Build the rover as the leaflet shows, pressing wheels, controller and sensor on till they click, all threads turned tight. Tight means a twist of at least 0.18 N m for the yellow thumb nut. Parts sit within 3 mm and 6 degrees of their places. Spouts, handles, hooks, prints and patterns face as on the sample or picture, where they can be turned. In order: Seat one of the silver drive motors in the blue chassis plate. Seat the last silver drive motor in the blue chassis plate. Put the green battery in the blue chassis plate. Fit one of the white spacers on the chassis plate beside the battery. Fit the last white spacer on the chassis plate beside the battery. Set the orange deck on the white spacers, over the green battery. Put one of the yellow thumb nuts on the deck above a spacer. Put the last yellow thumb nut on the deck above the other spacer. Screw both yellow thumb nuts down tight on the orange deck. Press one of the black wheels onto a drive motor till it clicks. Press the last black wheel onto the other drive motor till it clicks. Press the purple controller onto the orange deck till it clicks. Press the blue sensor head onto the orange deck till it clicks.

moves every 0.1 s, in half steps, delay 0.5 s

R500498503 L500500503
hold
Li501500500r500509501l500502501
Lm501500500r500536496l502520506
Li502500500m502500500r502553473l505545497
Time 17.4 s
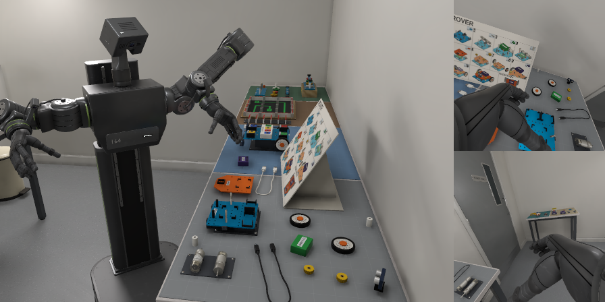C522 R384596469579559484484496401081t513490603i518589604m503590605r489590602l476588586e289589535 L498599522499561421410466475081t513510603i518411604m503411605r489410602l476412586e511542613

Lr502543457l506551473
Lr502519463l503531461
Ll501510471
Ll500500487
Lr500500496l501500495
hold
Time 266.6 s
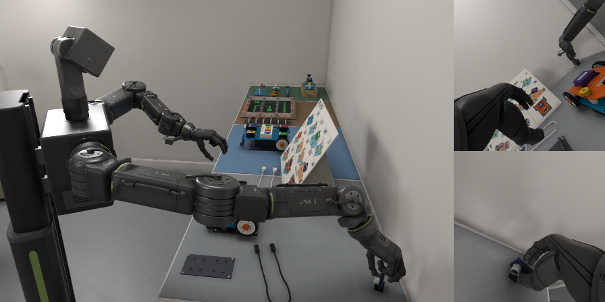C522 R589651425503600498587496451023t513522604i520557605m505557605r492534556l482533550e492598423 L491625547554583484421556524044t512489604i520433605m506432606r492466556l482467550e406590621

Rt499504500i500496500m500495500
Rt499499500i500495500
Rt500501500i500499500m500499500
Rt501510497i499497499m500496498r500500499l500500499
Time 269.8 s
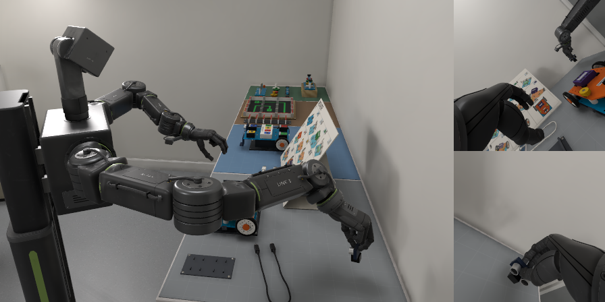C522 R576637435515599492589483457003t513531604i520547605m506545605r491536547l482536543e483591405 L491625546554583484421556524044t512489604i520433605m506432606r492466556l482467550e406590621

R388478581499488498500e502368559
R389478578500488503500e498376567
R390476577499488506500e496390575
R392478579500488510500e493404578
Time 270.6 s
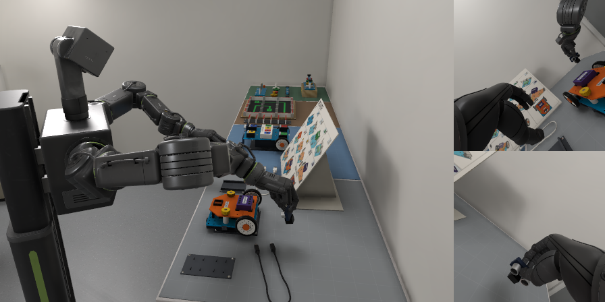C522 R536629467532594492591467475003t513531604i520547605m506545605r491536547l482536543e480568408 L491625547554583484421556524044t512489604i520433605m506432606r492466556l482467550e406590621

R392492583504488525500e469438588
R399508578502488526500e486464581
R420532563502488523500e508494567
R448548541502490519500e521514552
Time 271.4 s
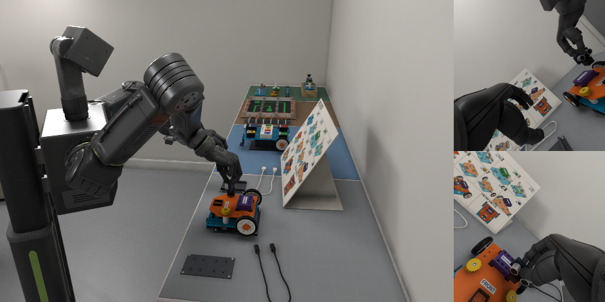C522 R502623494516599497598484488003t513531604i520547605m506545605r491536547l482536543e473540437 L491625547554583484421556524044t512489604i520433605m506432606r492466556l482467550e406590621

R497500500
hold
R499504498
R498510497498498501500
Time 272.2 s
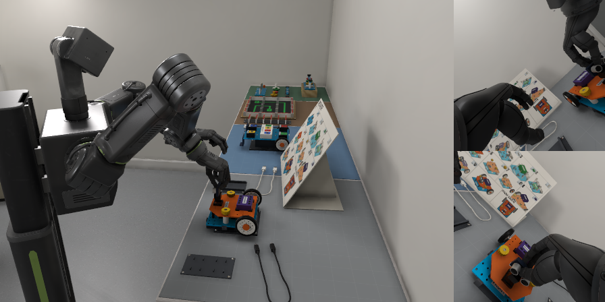C522 R493631501506600499600494493003t513531604i520547605m506545605r491536547l482536543e476542444 L491625547554583484421556524044t512489604i520433605m506432606r492466556l482467550e406590621

R499510498
R497510500
hold
R499508498
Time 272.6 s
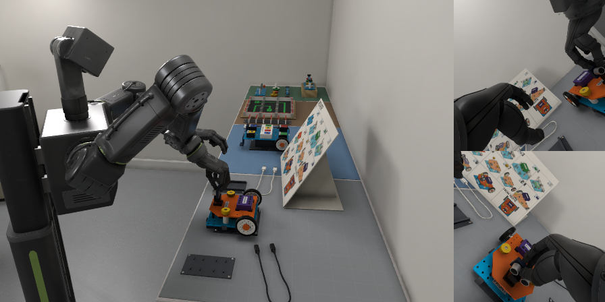C522 R493633501505600498600495494003t513531604i520547605m506545605r491536547l482536543e477543445 L491625547554583484421556524044t512489604i520433605m506432606r492466556l482467550e406590621

hold
R498506497501500502500
hold
hold
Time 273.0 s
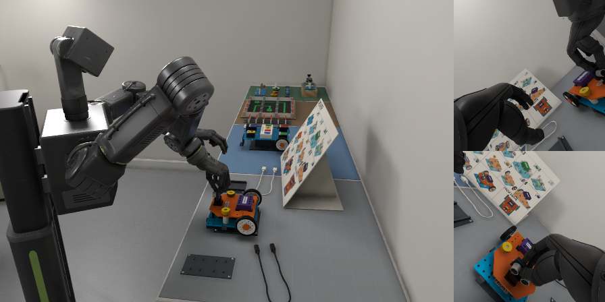C522 R493634501505600498600494494003t513531604i520547605m506545605r491536547l482536543e477544446 L491625547554583484421557524044t512489604i520433605m506432606r492466556l482467550e406590621

R498512497t503524489i497488495m499487493
R498518497t506538476i495480490m498480487r500500501l500499501
R498524497t508545464i494475485m499475482
R498528497i495474484m500475482
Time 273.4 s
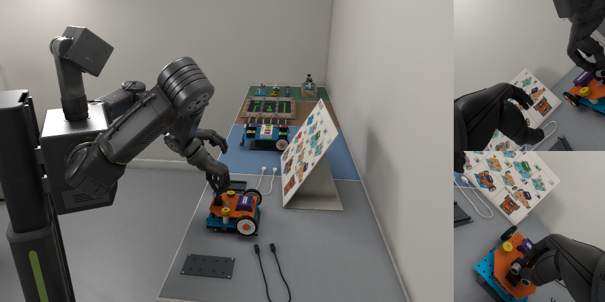C522 R493635501505600498600494494003t513531604i520547605m506545605r491536547l482536543e478544446 L491625547554582484421557524044t512489604i520433605m506432606r492466556l482467550e406590621

R498530497t508544463i494475485r500500499l500500499
R498530497
R498530497t508543464
hold
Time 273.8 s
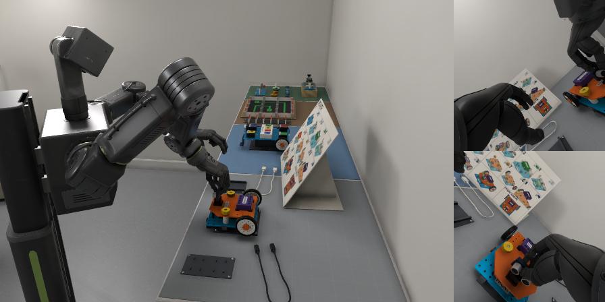C522 R492635501505600499600495494002t513532604i520547605m503545605r491536547l482535543e478544446 L491625547554582484421557524044t512489604i520433605m506432606r492466556l482467550e406590621

hold
R499524498500500503500t508543463i494474484r500501500
R499516498
R499510498
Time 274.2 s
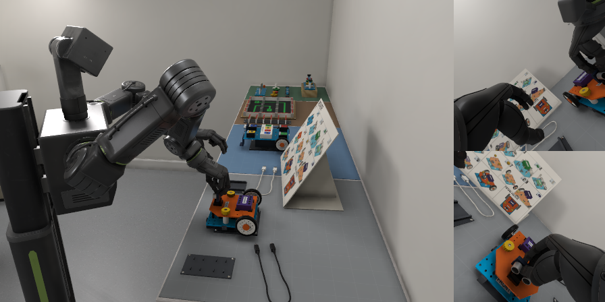C522 R492637501506600499600494494001t514533603i520547605m505545605r491536547l481535543e479545447 L490625547554582484421557524044t512489604i520433605m506432606r492466556l482467550e406590621

R499506498t508544462i494473484m498474481e498498504
R499500498
R498494497
hold
hold
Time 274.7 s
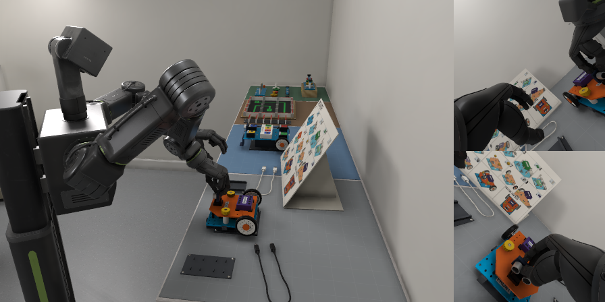C522 R492637501506600499600494494001t514533603i520547605m505546605r491536547l481535543e479545447 L490625547554582484421557524044t512489604i520433605m506432606r492466556l482467550e406590621

hold
Rt505538474i496479489m498479487
Rt501515494i498492497m500492496
Rt500499500i500501500m499500500
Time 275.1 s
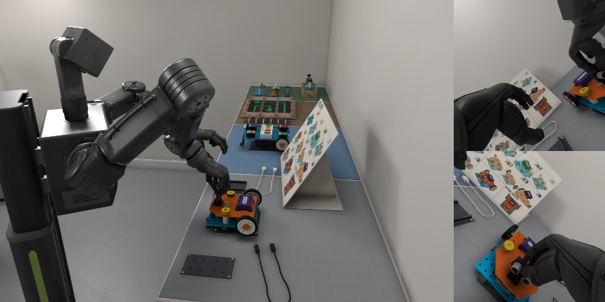C522 R493636501505600499600494494001t514533603i520547605m505545605r491536547l481535543e478544446 L491625547554583484421556524044t512489604i520433605m506432606r492466556l482467550e406590621

Rt500499500m499501500
Rt500499499i500501499m499501499
Rt500499499i500502499m500501499
Rt500495500i500505500m500505499r500499501l500500501
Rt499493501i500507501m500509500r500500503
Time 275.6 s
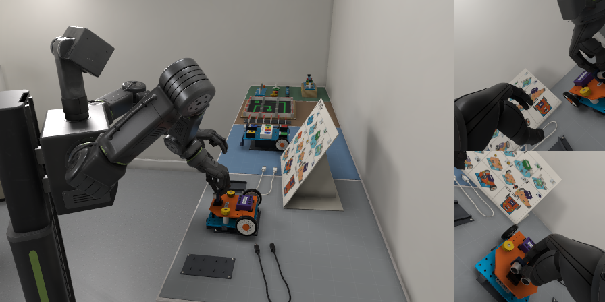C522 R493636501505600499600495494003t514532603i519548605m506546605r491536547l481535543e478544446 L491625547554583484421556524044t512489604i520433605m506432606r492466556l482467550e406590621

Ri500504500m501507500r500499504l500499503
Rt498497501m501503500r500497504l501498505
R499494498t498498501r500498504
R499470498500502500500t498498501r500499504l500500503
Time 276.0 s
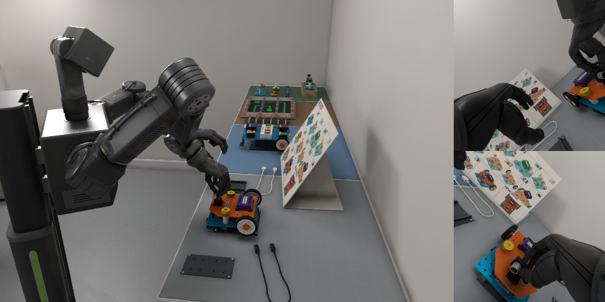C522 R492636501505600499600495494008t515529603i520551605m505549605r491536547l481535543e478544446 L491625547554583484421556524044t512489604i520433605m506432606r492466556l482467550e406590621

R498440497500506500500l500500501
R493410488500514497500l501500501
R490392480502522496500t500498500i500503501m500503501r500500501l501500501e436444461
R486396475501524494500t500492500i500509501m500509501e431446464
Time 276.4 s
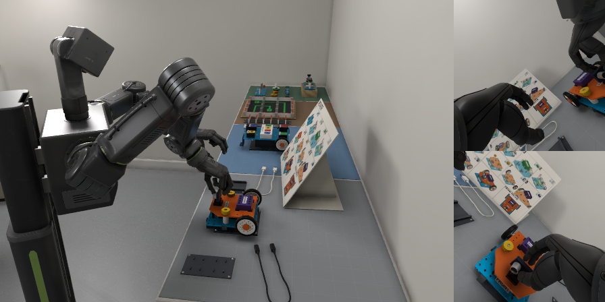C522 R492636501505600499600495494019t514524604i520555605m505556605r492535551l481534546e478544446 L491625547554583484421556524044t512489604i520433605m506432606r492466556l482467550e406590621

R486410475500522497500t501487499i500514500m500514500l500500501e440458470
R490442483500516497500t501483500i500517500m500516500e464478479
Rt500483500i500517500m500517500
Rt500488500
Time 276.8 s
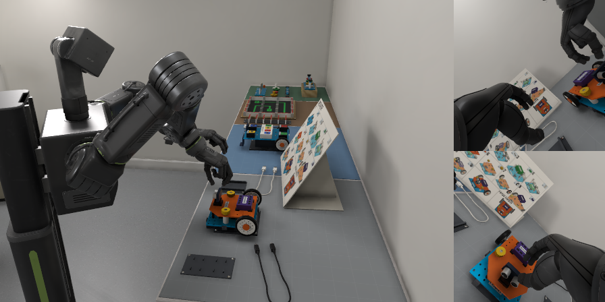C522 R492625500506600499599494489021t512522605i520556605m506556605r492534555l482533549e474540442 L491625547554583484421556524044t512489604i520433605m506432606r492466556l482467550e406590621

hold
hold
hold
hold
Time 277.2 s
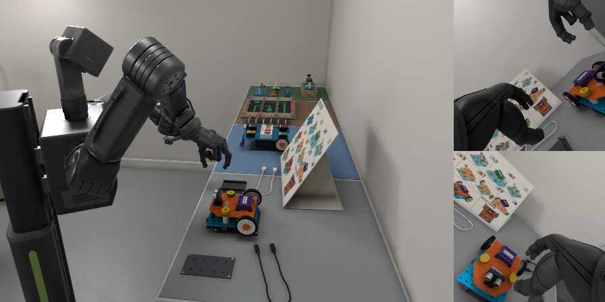C522 R490611496508600499597492477053t513507605i520573606m506572606r492534555l482533550e464533436 L491625547554582484421557524044t512489604i520433605m506432606r492466556l482467550e406590621

hold
R500500497
R502502496
hold
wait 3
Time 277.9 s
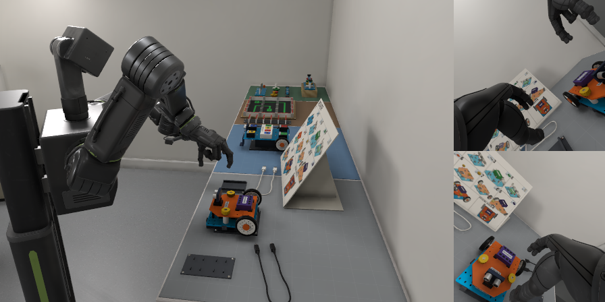C522 R490611496508600498597492476071t513498605i520581606m506581606r492534555l482533550e463532436 L491625547554583484421556524044t512489604i520433605m506432606r492466556l482467550e406590621

hold
hold
hold
hold
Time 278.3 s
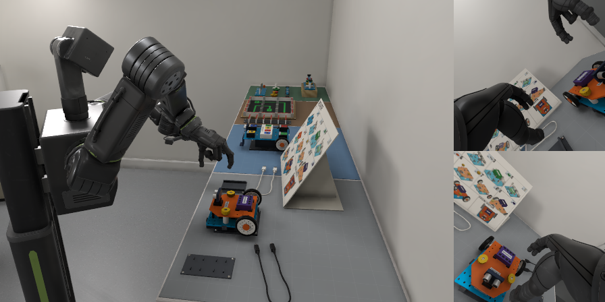C522 R491611496508600498597492476071t513498605i520581606m506581606r492534555l482533550e463532435 L491625547554583484421556524044t512489604i520433605m506432606r492466556l482467550e406590621

hold
hold
hold
hold
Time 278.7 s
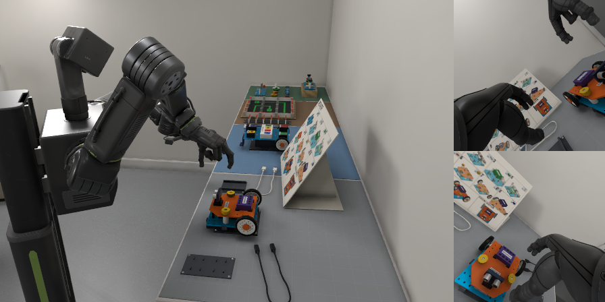C522 R491611496508600498597492476071t513498605i520581606m506581606r492534555l482533550e463532435 L491625547554583484421556524044t512489604i520433605m506432606r492466556l482467550e406590621

hold
hold
hold
hold
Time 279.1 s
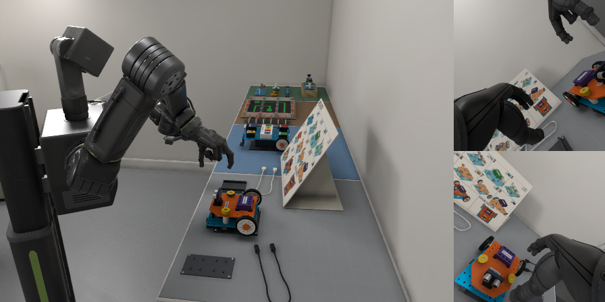C522 R491611496508600498597492476071t513498605i520581606m506581606r492534555l482533550e463532435 L491625547554583484421556524044t512489604i520433605m506432606r492466556l482467550e406590621

done
